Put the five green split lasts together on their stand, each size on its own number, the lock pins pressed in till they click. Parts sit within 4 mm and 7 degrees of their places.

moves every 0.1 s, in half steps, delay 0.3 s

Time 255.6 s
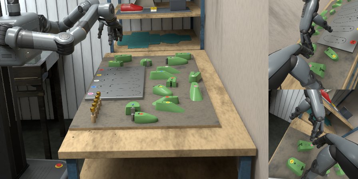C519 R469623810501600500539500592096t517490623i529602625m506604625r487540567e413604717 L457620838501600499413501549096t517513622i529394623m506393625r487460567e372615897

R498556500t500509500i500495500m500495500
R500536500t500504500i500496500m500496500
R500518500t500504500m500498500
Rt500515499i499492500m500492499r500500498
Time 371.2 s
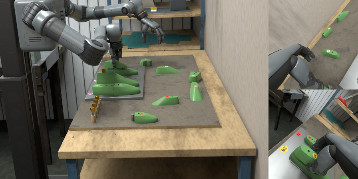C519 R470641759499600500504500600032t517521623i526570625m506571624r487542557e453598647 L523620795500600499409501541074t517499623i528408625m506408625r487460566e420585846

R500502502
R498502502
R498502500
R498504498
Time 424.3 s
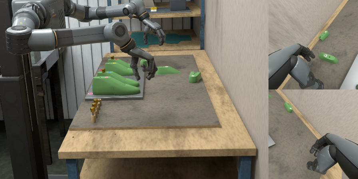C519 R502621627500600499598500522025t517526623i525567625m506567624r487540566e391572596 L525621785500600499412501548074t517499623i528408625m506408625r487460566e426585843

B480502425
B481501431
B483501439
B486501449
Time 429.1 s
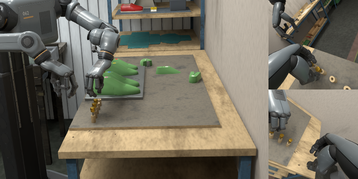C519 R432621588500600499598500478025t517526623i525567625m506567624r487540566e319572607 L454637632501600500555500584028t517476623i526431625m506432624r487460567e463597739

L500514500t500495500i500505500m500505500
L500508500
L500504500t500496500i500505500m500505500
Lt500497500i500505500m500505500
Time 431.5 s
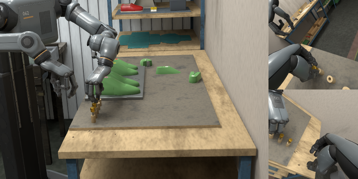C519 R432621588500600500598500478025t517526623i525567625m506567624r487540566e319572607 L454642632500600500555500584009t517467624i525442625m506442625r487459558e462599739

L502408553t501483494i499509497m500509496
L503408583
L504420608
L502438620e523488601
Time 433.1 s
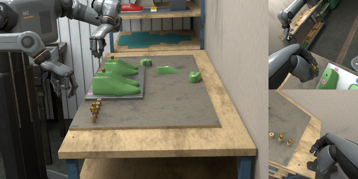C519 R432621588500600500598500478025t517526623i525567625m506567624r487540566e319572607 L456609684499600499555501584008t517467623i525442625m506442625r486457556e468592787

L500508500
L500518500
L498526500
L498532502498500498500
L498534502
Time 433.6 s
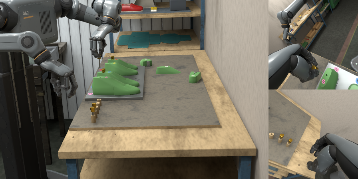C519 R432621588500600499598500478025t517526623i525567625m506567624r487540566e319572607 L456609684499600500555501584008t517467623i525442625m506442625r486457556e468592787

L498530502
L500520500
L500514500
L500510500
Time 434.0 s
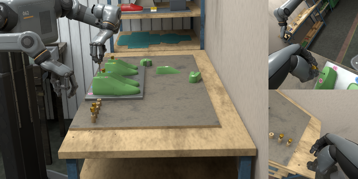C519 R432621588500600499598500478025t517526623i525567625m506567624r487540566e319572607 L455616684500600499555501584008t517467623i525442625m506442625r486457556e467594789

L500506500
L500506500
L500506502
L500508502
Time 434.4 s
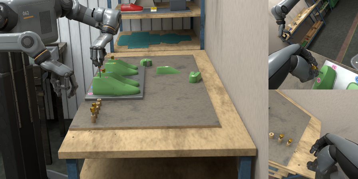C519 R432621588500600499598500478025t517526623i525567625m506567624r487540566e319572607 L455620684500600499555501584008t517467623i525442625m506442625r486457556e466596790

L500512500
hold
L502512502
hold
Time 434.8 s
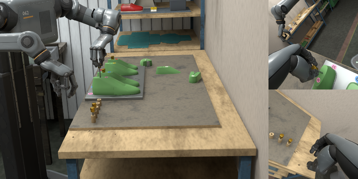C519 R431621588500600499598500478025t517526623i525567625m506567624r487540566e319572607 L455620684500600498555501584008t517467623i525442625m506442625r486457556e465596790

hold
L502508502
L502500500
L502480500
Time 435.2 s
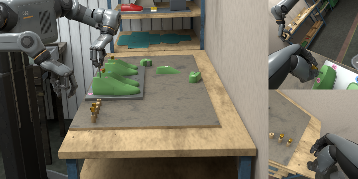C519 R431621588500600499598500478025t517526623i525567625m506567624r487540566e319572607 L455620684501600498555501584008t517467623i525442625m506442625r486457556e465596790

L502460498
L500446500502500500500
L498450500
L500464500
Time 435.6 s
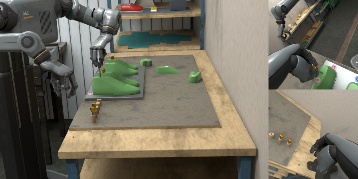C519 R432621588500600500598500478025t517526623i525567625m506567624r487540566e319572607 L456617684500600499555501584008t517467623i525442625m506442625r486457556e467594789

L500480500
hold
L500498500
hold
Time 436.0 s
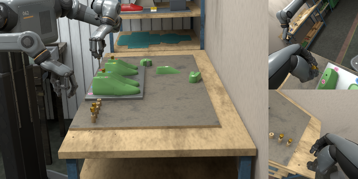C519 R431621588500600499598500478025t517526623i525567625m506567624r487540566e319572607 L455609684500600500555500584008t517467623i525442625m506442625r486457556e469592787

hold
L500510500498500500500
L500520500
L498530502498500500500
L498532502
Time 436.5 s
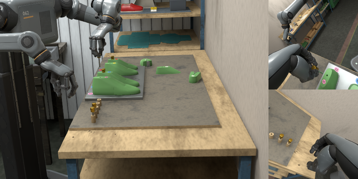C519 R432621588500600499598500478025t517526623i525567625m506567624r487540566e319572607 L455608684500600500555500584008t517467623i525442625m506442625r486457556e469591787

L498528502498500500500
L500520500
hold
L500502500t502484495m500510495
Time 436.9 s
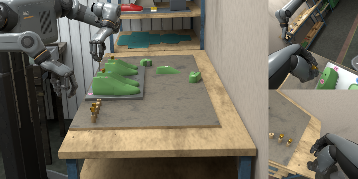C519 R432621588500600499598500478025t517526623i525567625m506567624r487540566e319572607 L455614684500600498555501584008t517467623i525442625m506442625r486457556e467594789

hold
hold
L500502500
L500506502
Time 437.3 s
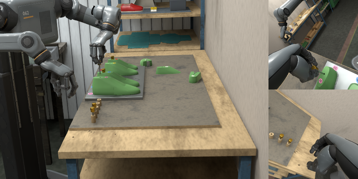C519 R432621588500600499598500478025t517526623i525567625m506567624r487540566e319572607 L455616684500600498555502584008t517467623i525442625m506442625r486457556e466595789

L500512502
L500514502498500500500
L500512500
L500508500
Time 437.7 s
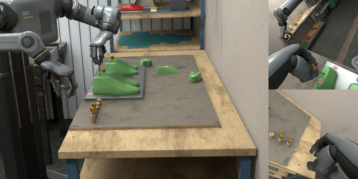C519 R432621588500600499598500478025t517526623i525567625m506567624r487540566e319572607 L455617684500600498555502584008t517467623i524442625m506442625r486457556e466595790

L500506500
L500506500
L500508502
L500508502
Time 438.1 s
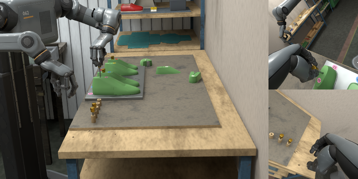C519 R432621588500600499598500478025t517526623i525567625m506567624r487540566e319572607 L455619684500600497555502584008t517467623i524442625m506442625r486457556e465596790

L500506500
L500504500
hold
hold
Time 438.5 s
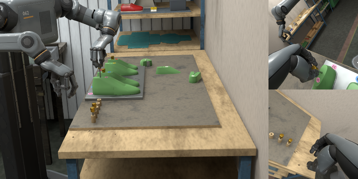C519 R432621588500600499598500478025t517526623i525567625m506567624r487540566e319572607 L455621684500600497555502584009t517467623i524442625m506442624r486457556e465597791

hold
L500506500t503472489i499515494m500514492r500500501
L500514500t506459478i498522489m500521487
L500520500t506458477
L500522500i498523489m500522487
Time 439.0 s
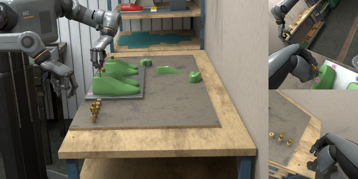C519 R432621588500600499598500478025t517526623i525567625m506567624r487540566e319572607 L455622684500600497555502584009t517467623i524442625m506442624r486457556e465597791

L498524502
L500528502r500500499
L500528502
L500532502
